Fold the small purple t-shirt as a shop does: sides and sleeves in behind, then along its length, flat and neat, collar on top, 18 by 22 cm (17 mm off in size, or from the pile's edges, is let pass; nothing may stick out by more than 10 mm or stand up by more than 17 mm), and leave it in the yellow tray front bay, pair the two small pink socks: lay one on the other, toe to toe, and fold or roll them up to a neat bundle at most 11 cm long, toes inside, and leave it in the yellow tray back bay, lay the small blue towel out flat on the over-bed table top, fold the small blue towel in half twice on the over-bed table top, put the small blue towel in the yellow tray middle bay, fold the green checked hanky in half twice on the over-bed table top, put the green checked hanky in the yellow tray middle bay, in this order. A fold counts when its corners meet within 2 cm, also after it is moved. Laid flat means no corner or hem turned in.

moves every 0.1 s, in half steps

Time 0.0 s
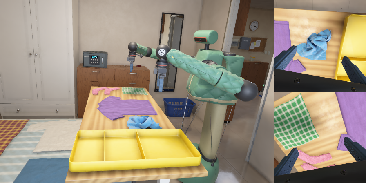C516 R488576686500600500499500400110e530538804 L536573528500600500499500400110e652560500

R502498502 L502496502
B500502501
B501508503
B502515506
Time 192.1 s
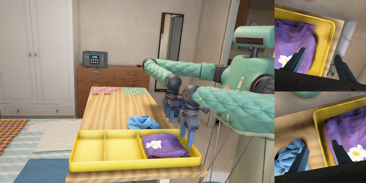C516 R548610496500600500516500401045e526551621 L558610437500600500516500401070e641538344

R461536513 L471532461
R465540508 L472538467
R470544506500500502500 L472544473
R480548504 L476550483e478510505
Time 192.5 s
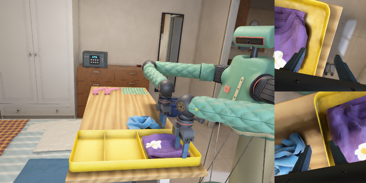C516 R540620498500600500516500401044e527556623 L552619430501600500516500401070e641541344

R488548503 L483550492
R496544502 L492546497
R500532502 L500536502
R502520502 L502524502
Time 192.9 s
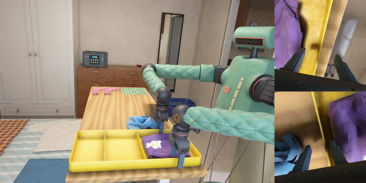C516 R538630498500600500516500401044e527562623 L549630428501600500516500401070e639544345

R502510502 L502512502
R502504502 L502504504
hold
hold
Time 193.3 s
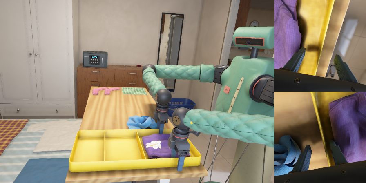C516 R538631498500600500516500401044e527563623 L549632428500600500516500401070e638545345

hold
hold
hold
L502494502
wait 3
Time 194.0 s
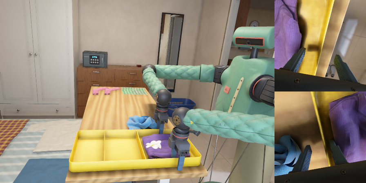C516 R538631498500600500516500401044e527563623 L549632428500600500516500401070e638544345

R502500498 L501500506
R503504494 L500504512
R503506490 L498506516
R503506490 L498504516
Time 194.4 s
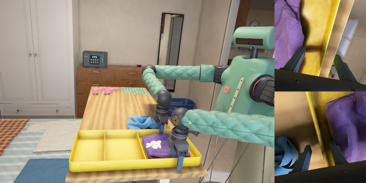C516 R538633496500600500516500401044e527564621 L549633430500600500516500401070e636545345

R505506489 L498504518
R505506489e497506478 L500506518
R505506491e498506480 L500506516
R503504492e498508482 L500504516
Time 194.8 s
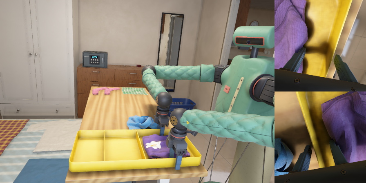C516 R539635494500600500516500401044e526564619 L548635434500600500516500401070e633544346

R503502496e498508486
hold
R501496508 L503496496
R500494514 L505494489
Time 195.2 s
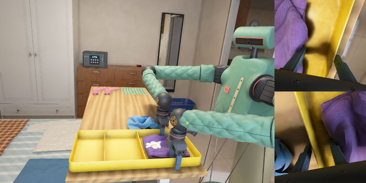C516 R539635494500600500516500401044e526564618 L548635433500600500516500401070e632545347

R501490520 L506490485
R503484522 L510482485e512494497
R508462519 L512460486e514488498
R514436512 L515436494e516484498
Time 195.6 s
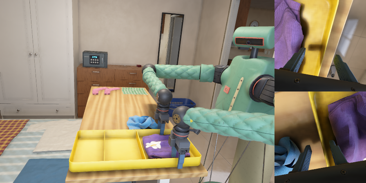C516 R540629498500600500516500401044e527562622 L550629430500600500516500401070e637543345

R523418503 L523420507e516480498
R536410496 L531410522
R549418488 L542416543
R556430483 L546428559
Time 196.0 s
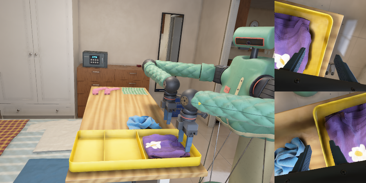C516 R548611496499600500516500401044e526553621 L558611436500600500516500401070e642539344

R552452483 L540450560
R547470486 L533468554
R529486492 L523486539
R514492498 L511492523e483488506
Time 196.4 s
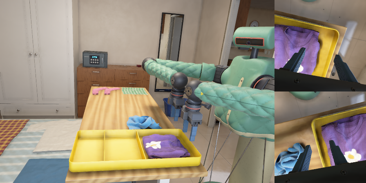C516 R556606493500600500516500401044e525549615 L564606446500600500516500401070e638536346

Le489490505
hold
L502498502
hold
hold
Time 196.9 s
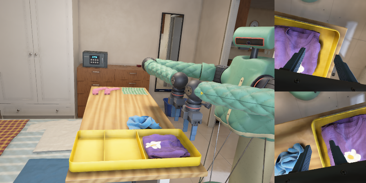C516 R556606493500600500516500401044e525549615 L564606446500600500516500401070e638534346

B500497500
B501492500
B501487500
B502481500
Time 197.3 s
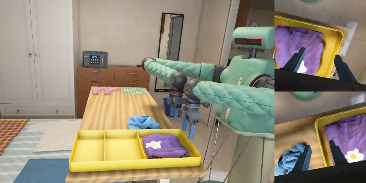C516 R555606497500600500516500401044e525549618 L563606450500600500516500401070e636534349

B502475500
B503470501
B503465500
B503460500
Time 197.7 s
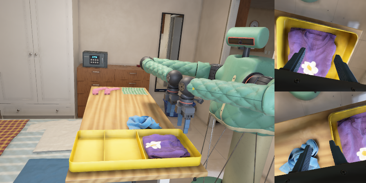C516 R552606510500600500516500401044e522549630 L559606464500600500516500401070e633534362

B504454500
B505450500
B505447500
B505442500
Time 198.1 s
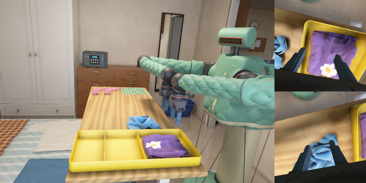C516 R546606532500600500516500401044e516549651 L554606485500600500516500401070e628534382

B505438500
B505437501
B506433501
B506431500
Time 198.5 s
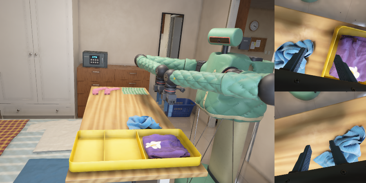C516 R540606559500600500516500401044e510549677 L548606512500600500516500401070e623534409

B506428500
B506428500
B506428500
B506427500
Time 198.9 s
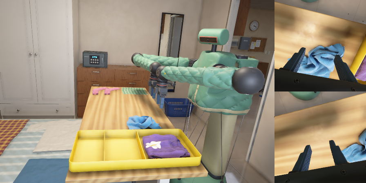C516 R532606590500600500516500401044e502549708 L540606544500600500516500401070e615534440

B506427500
B506428500
B507428500
B507429500
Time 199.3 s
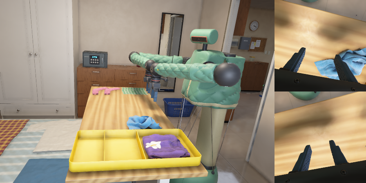C516 R525606621500600500516500401044e494549739 L532606574500600500516500401070e608534471

B506431500
B506431501
B505435501
B505438500
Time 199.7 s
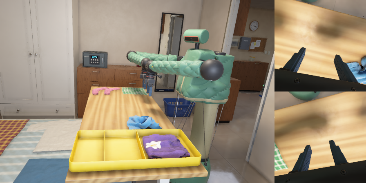C516 R518606649500600500516500401044e487549767 L525606603500600500516500401070e601534500

B505442500
B505444500
B504450500
B504454500
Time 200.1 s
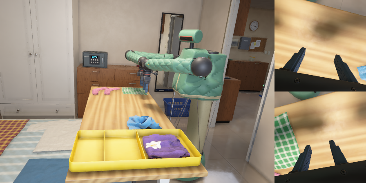C516 R512606672500600500516500401044e481549790 L520606625500600500516500401070e595534523

B504457500
B503462500
B503468500
B502473500
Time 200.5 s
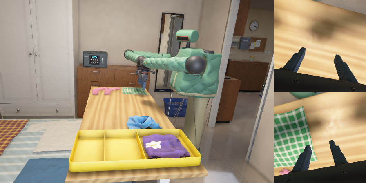C516 R508606687500600500516500401044e477549807 L516606640500600500516500401070e591534539

B502479500
B502485501
B501490501
hold
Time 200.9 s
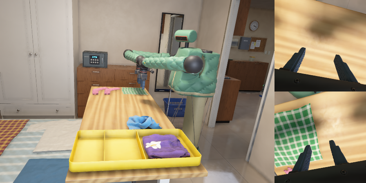C516 R507606692500600500517500401044e475549813 L515606646500600500516500401070e590534546

hold
hold
hold
hold
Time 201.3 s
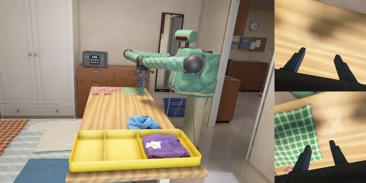C516 R507606692500600500517500401044e475549814 L515606646500600500516500401070e589534546

R495498509500502500488 L493496507500500500462
R489498511 L483498510
R476498519500506500500 L468500518
R463500529500510500500 L451500524
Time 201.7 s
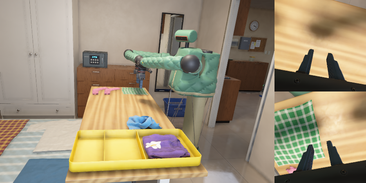C516 R503606695500600500513500401032e476549817 L509606648500600500516500401032e585533548

R448502539500512500500 L430500533
R439502546498514500500 L416500539e409482544
R434502549498516500500 L408500542e407482548
R436500548500514500500 L408500542e409490550
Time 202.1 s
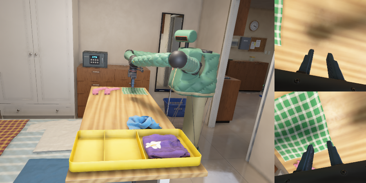C516 R489607705500600499503499400032e478550829 L490607656501600500516500401032e567529556

R435500546500514500500 L412502539e414496551
R435500546500516502500 L410502539
R436502548500516502500 L408500542
R434502549500516500500 L408500542
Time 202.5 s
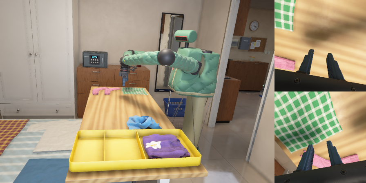C516 R474608715500600500491500400032e481551839 L470608665501600500516500401032e550528567

R434502549500516500500 L408502542e421502562
R432502549500516500500 L406502542e422502566
R434500549500514502500 L408500542e424510568
R436502548500514502500 L412502539e428518567
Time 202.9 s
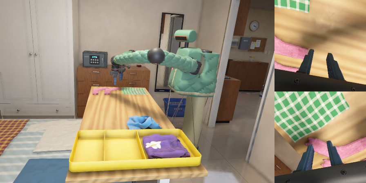C516 R459609725500600500480500402032e485552848 L449609673501600500516500401032e535528580

R446500539500514500500 L426500534e439514562
R458498532500510500500 L441498526500502502500
R474498519500506502500 L462498517
R485498512500504502500 L479498511
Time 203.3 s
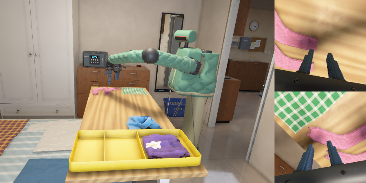C516 R451610731500600500473500404032e487552852 L438609679501600500516500401032e526529590

R495498505
R500496500
hold
hold
R498498500500502500500 L496498499498500500496
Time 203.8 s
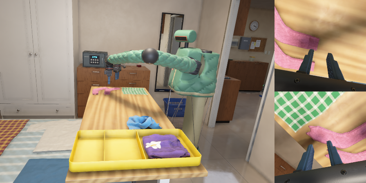C516 R450609732500600500473500404032e487552853 L437609679500600500516500401032e525529591

R492498501500506500500 L488498500
R484500502500510500500 L478500499
R476502503500512500500e495500489 L468504498
R464508504500518500500e492504485 L455510498500498502500e470518534
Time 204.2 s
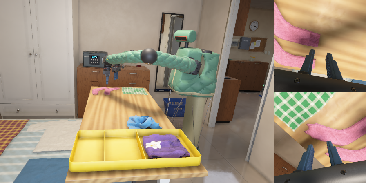C516 R446610732500600500466500406032e487552852 L432610679500600499515499401028e523531593

R458512505500522500500 L447514497
R456520505500524500500 L443518497500498500500
R458526505500524502500 L445526497500496500500
R460528503500522502500 L449528496
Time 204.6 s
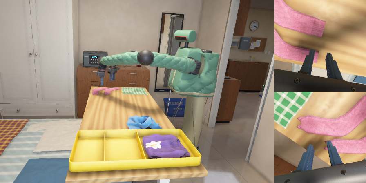C516 R437615733500600500451500413032e486554850 L420615678501600500518499402028e517534600

R460530503500524500500 L451534496500496502500e464536547
R462534501500524500500 L453536496500496502500
R464540501500522502500 L457542497500496500500
R470550500500520502500 L468550498500496500500
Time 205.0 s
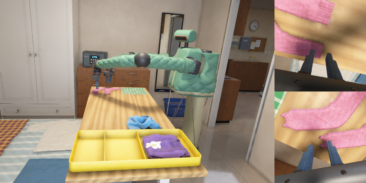C516 R428623734500600500436500423032e484558847 L409624677501600500521500402028e512541607

R476554501500516500500 L477550497500496502500
R488548500 L490546497e481538529
R498538498500502502500 L500536498
R504524500 L504520501
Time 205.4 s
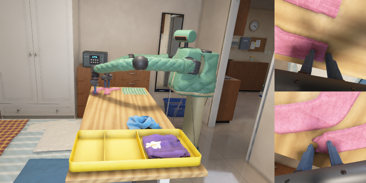C516 R424634734500600500431500428032e484564845 L405634677500600500522500403028e510546610

R504514500 L504512500
R502504500 L502504500
hold
hold
hold
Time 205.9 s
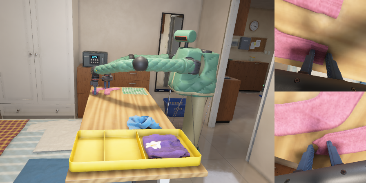C516 R424636734500600500431500428032e484565845 L406637677500600500522500402028e509547610

R502500500500500500497 L502498500500500500497
R500500498 L502500500
R500500498500500500497 L502500502
R500500498500500500497 L502498502500500500497
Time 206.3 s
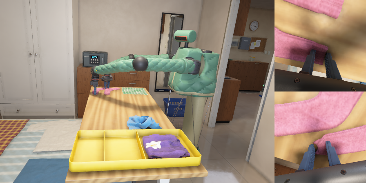C516 R424636734499600499431499428026e484565845 L405637677500600500522500402022e509548610

R500500498500500500497 L502498502
R500500498502500500497 L502498502500500500497
R500500498502502500497 L500498502
R500500496500502500497 L500498502500500500497
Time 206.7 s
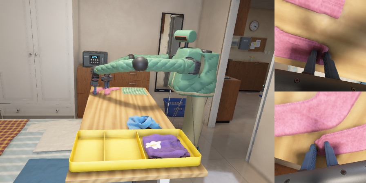C516 R423636733499600500430499428020e483565844 L405637678500600500522500402016e509548611

R500500496500500500497 L502498504
R500500498500498500497 L502498504500500500497
R500500498502500500497
R500500498502500500497 L500498502500500500497
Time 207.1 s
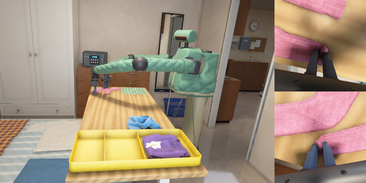C516 R423636732499600500430500428013e483565843 L405637679500600500522500402010e509548611

R501500496500500500497 L500498502
R501500496500500500497 L502498504500500500497
R500500496500500500497 L502498504
L500498504500500500497
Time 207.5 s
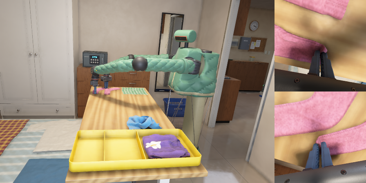C516 R422636732499600500430499428007e483565843 L405637679500600500522500402004e508548612

R501500496500500500497
R500500496 L502500502
hold
L502498502
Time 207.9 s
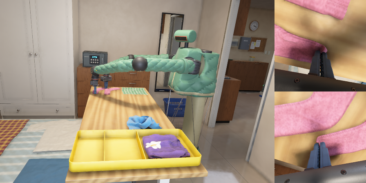C516 R422636732499600500430499428003e483565842 L405637680500600500522500402004e508548612

R502500498 L502498502500500500507
hold
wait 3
R502496498 L504494500
R504490498 L504488500
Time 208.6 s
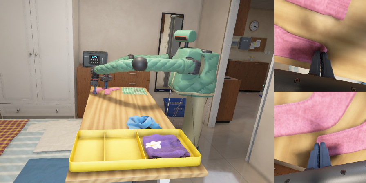C516 R422636732499600500430499428003e483565842 L405636680501600500522500402004e508548612

R506478497 L506476499
R508466497 L508466501
R510460499e494486487 L510460501e494490513
R510464499 L510464501
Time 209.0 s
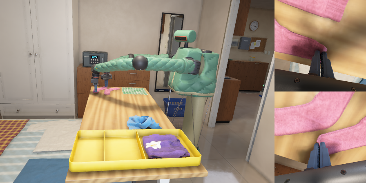C516 R423631731499600500430499428003e483562843 L406631680501600500522500402004e509544611

R506472499 L508472499
R504484498 L504482500
R502490498
hold
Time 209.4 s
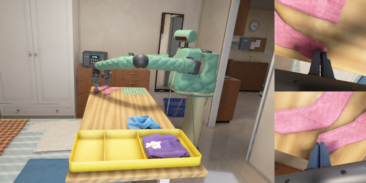C516 R423627731499600500430499428003e483560843 L407627681501600500522500402004e510542611

hold
hold
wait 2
R502494502 L502494502
R504490503 L502490504
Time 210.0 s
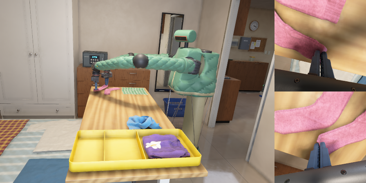C516 R423627731499600500430499428003e483560843 L407627681501600500522500402004e510542611

R509484507 L505484509
R514478512 L508478513
R520472518500502500500 L510470519498502502500
R525468521502504498500 L513464523500504500500
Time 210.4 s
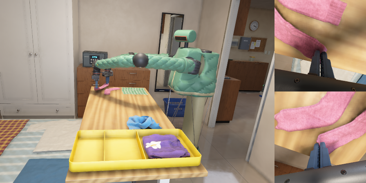C516 R426623734499600499430499429003e484558847 L408623683500600500522500402004e510540611

R527466523502504498500 L517464526500504500500
R529468521500504500500 L519466524500504500500e490494519
R529470521500504500500 L523468523500506500500e494492515
R531472520500506500500 L529472521500506500500e495494511
